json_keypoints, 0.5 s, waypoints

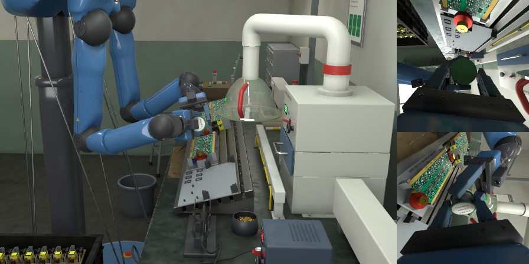R 395 -151 197, 43 88 -19, -10 26 96, 53. L 395 -141 197, 17 -86 -48, 97 6 25, 68. Base. Camera 452 -1659 608, -3 96 -28, 100 4 0
{"right": {"points": [343.6, -256.7, 220.0, 398.6, -160.0, 162.1, 391.4, -141.4, 232.1]}, "left": {"points": [373.9, -38.0, 254.5, 437.3, -138.9, 208.3, 352.1, -144.0, 186.6]}, "base": [0.0, 0.0, 0.000]}

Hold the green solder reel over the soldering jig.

{"right": {"points": [343.4, -256.7, 220.3, 397.3, -156.9, 173.7, 392.3, -144.3, 221.6]}, "left": {"points": [373.3, -38.4, 255.7, 418.4, -140.0, 204.0, 370.0, -142.8, 191.6]}, "base": [0.1, 0.1, 0.000]}
